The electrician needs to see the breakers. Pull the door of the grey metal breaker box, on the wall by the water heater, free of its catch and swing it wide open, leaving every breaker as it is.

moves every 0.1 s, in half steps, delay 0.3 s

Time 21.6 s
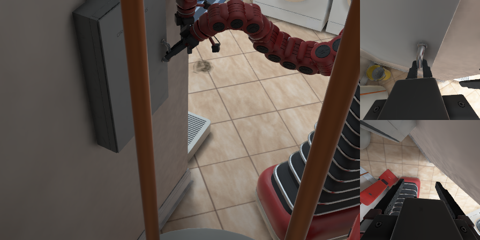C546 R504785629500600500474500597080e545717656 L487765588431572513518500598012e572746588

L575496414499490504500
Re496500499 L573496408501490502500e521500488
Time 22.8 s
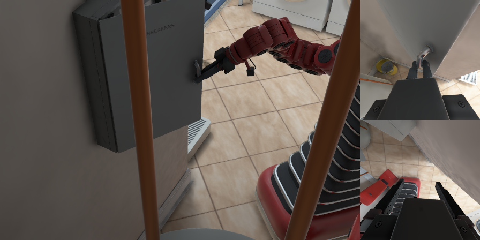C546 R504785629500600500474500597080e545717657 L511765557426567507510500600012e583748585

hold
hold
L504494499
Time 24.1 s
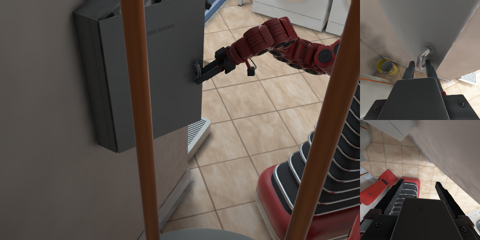C546 R504785629500600500474500597080e545717656 L511764556426567507509500600027e583747585

L575522522499476498500e539492599
L568524541501466496500
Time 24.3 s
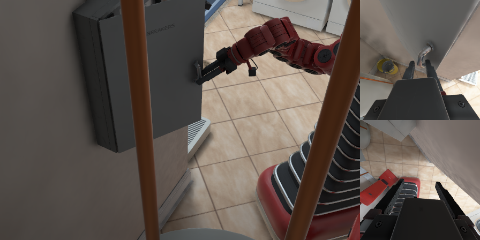C546 R504785629500600500474500597080e545717656 L513765556426567506508500600027e583747585

Re497498497 L553526555500458494500e556494638
L527524571500452492500e553512634
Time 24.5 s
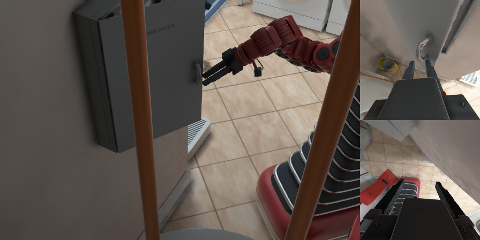C546 R504785629500600500474500597080e545717656 L518766556425566503504500600027e585747590

L500520581498450494500e544526618
L469516588498448494500
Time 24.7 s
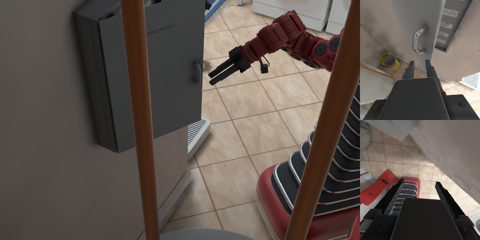C546 R504785629500600500474500597080e545717656 L524768560426567496495499600027e589746599

L444512587499448496500
L420506561499452498500
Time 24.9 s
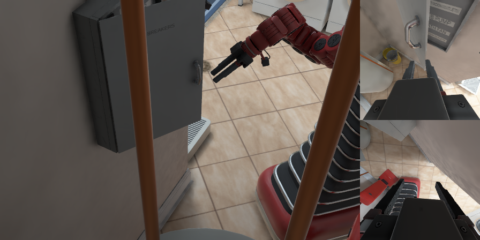C546 R504785629500600500474500597080e545717656 L525770566428569487481499598027e593746610

L408506527500456500500
L415506481502464501500
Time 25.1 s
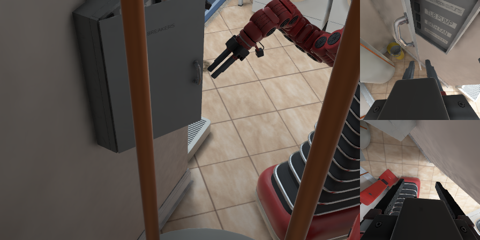C546 R504785629500600500474500597080e545716656 L523771573433570476467500594027e596749619

L436506450502472501500
L470502434
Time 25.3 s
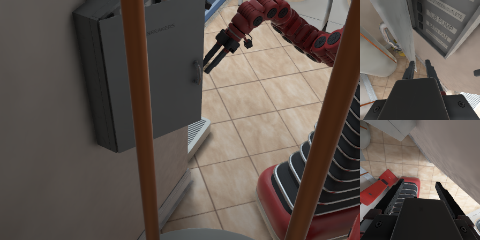C546 R504785629500600500474500597080e545716656 L516771578437570467454501589027e594752622

L503500430
L526500430e503500468
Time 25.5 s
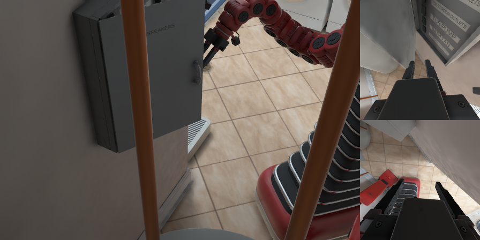C546 R504785629500600500474500597080e545716656 L508772577441570460445501583027e587753620

L535498427
L540500416500502500500
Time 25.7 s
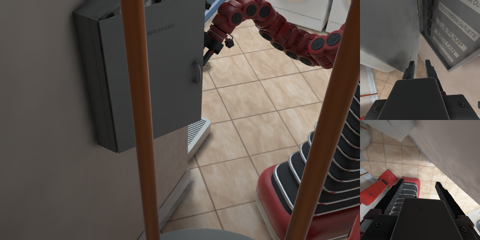C546 R504785629500600500474500597080e545716656 L505772571443571458441501581027e582753615

L541496403500502500500
L542496386500504500500
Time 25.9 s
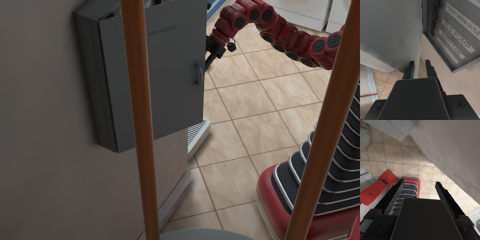C546 R504785629500600500474500597080e545717656 L508772566443571458441500581027e583753612

L539496374498504501500
L533496361
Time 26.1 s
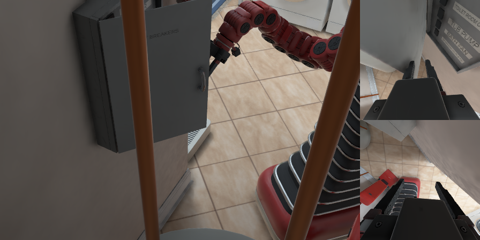C546 R504785629500600500474500597080e545717656 L511773559442571459442500581027e584753610

L524498360498502501500
L515498356498502501500
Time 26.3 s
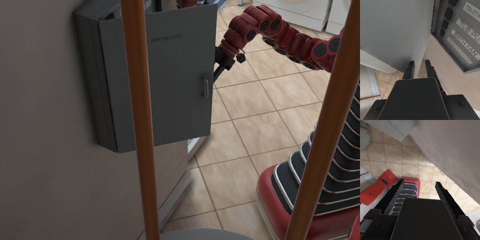C546 R504785629500600500474500597080e545717656 L514773550442571460443500582027e584753606

L505498357498504501500
L492498357499504502500
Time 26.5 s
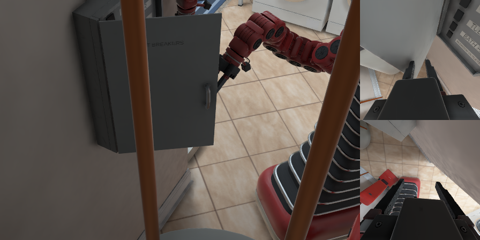C546 R504785629500600500474500597080e545717656 L516772539441570460444500583027e583753599

L482498357501504502500
L468498361501504502500
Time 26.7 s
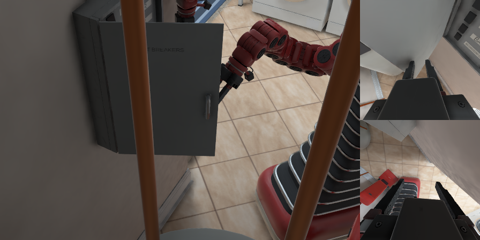C546 R504785629500600500474500597080e545717656 L517772527441570460444500583027e581754589

L459496366499504502500
L449496375499506504500
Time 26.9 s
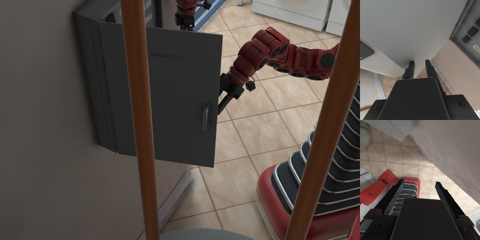C546 R504785629500600500474500597080e545717656 L516772515440570460445501584027e580754578

L446498384499506504500
L444498400
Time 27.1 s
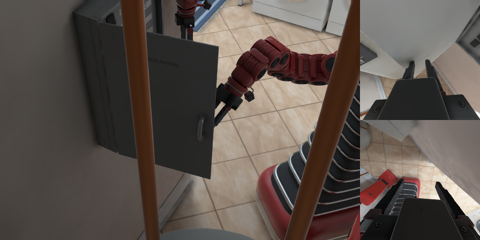C546 R504785629500600500474500597080e545717656 L513772504440570461446501584027e580754565

L448500415501504504500
L453498432
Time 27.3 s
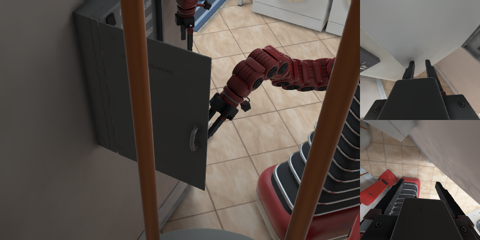C546 R504785629500600500474500597080e545717656 L509772493440569461447501585027e580752552

L464496446
L479498469501502504500
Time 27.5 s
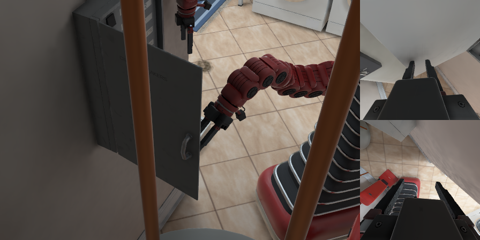C546 R504785629500600500474500597080e545717657 L504772485439569461448502585027e581750539

hold
hold
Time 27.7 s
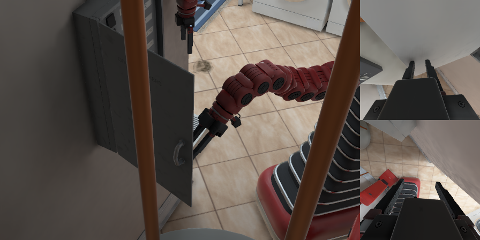C546 R504785629500600500474500597080e545717656 L500773479439569462448501586027e582746530

L501494502
hold
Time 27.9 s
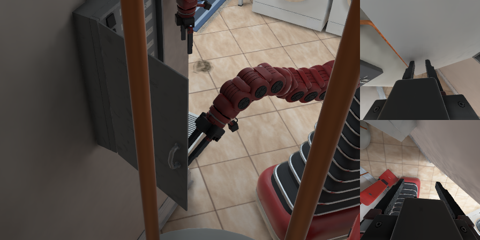C546 R504785629500600500474500597080e545717656 L498773476438569462448501586027e582743525

hold
hold
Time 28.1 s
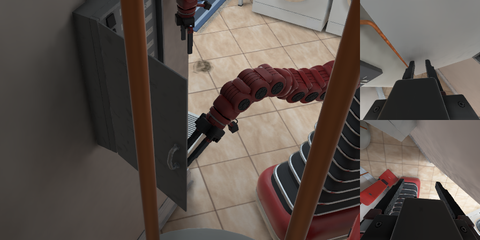C546 R504785629500600500474500597080e545717656 L498773476438569462449500586027e582743524

hold
L500498506
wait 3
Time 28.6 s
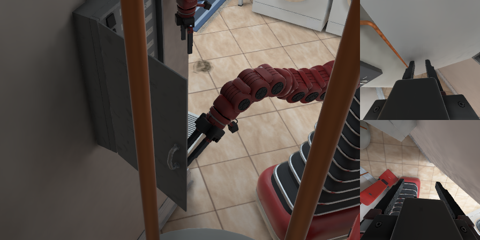C546 R504785629500600500474500597080e545717656 L498773476438569463449500586027e582743524

hold
L526498518500500500540
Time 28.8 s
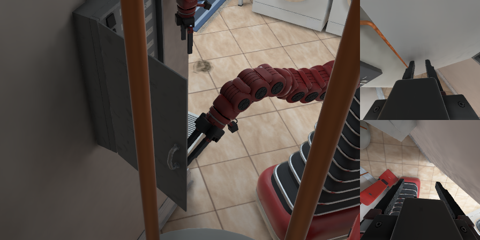C546 R504785629500600500474500597080e545717656 L498773476437568463449500586027e582743525

L551500531499502502540
L576504547499500502540
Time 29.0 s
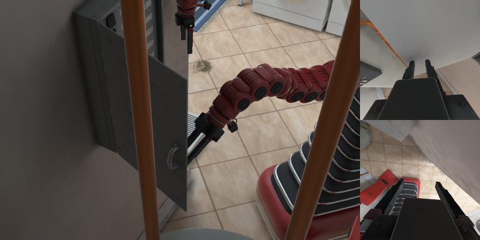C546 R504785629500600500474500597080e545717656 L498773476437568463449500586027e582743525

L590506553499500502540
L598508557500498500536
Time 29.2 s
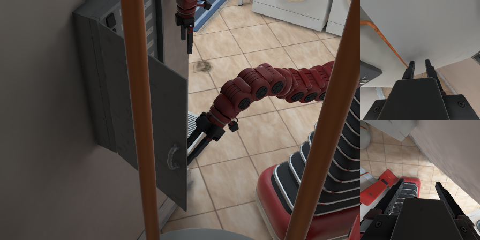C546 R504785629500600500474500597080e545717656 L499772477437568462449500586027e582744526

L597510555
L592514551
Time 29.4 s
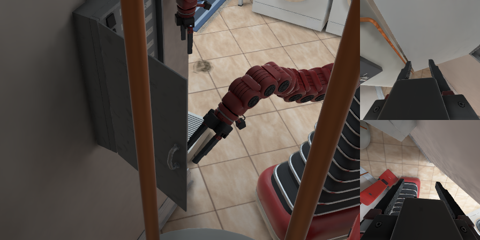C546 R504785629500600500474500597080e545717656 L505772481436567463450500586051e584749532

L582514545
L557510531e505504553
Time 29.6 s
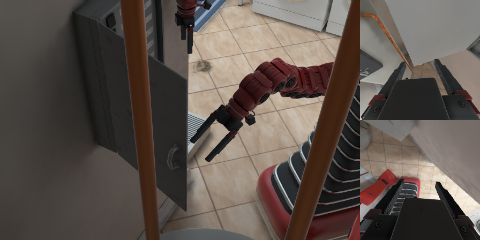C546 R504785629500600500474500597080e545717656 L513773486435566462450500586079e585754541

Le502496529
hold
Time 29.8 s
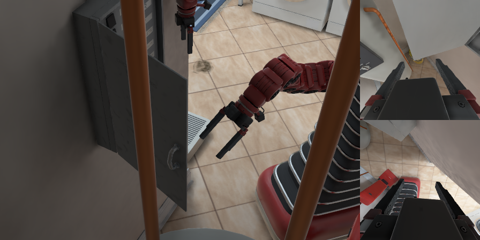C546 R504785629500600500474500597080e545717656 L521774490435566462449500586080e585756550

hold
hold
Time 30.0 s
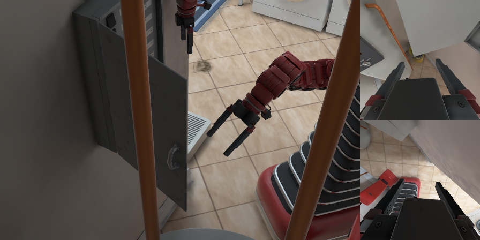C546 R504785629500600500474500597080e545717656 L525775492436566462449500586080e586757555

hold
hold
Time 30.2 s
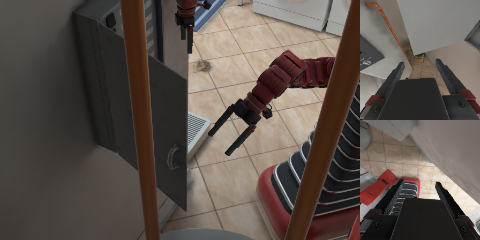C546 R504785629500600500474500597080e545716656 L526775493436567462449500586080e586756556

hold
hold
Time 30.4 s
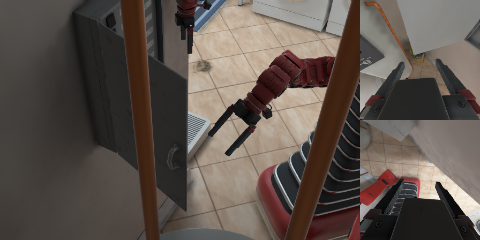C546 R504785629500600500474500597080e545716656 L526775493436567462449500586080e586756556

hold
hold
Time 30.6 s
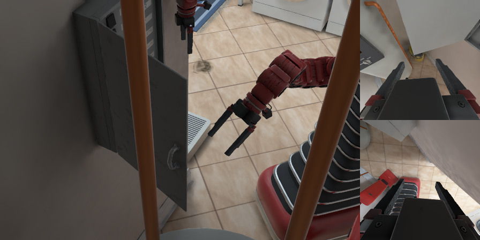C546 R504785629500600500474500597080e545716656 L526775493437567462449500586080e586756556

hold
hold
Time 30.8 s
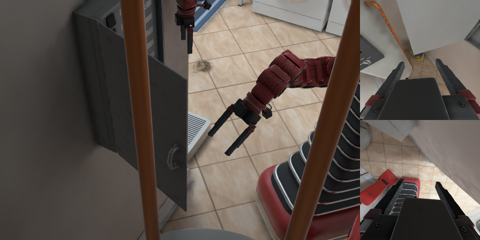C546 R504785629500600500474500597080e545716656 L526775493437567462449500586080e586756556

hold
hold
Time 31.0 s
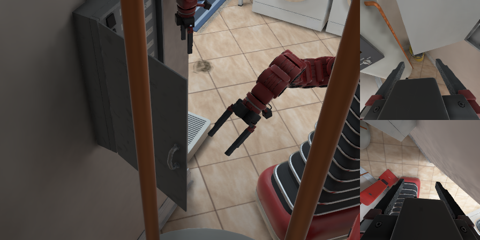C546 R504785629500600500474500597080e545716656 L526775493437567462449500586080e586756556

done
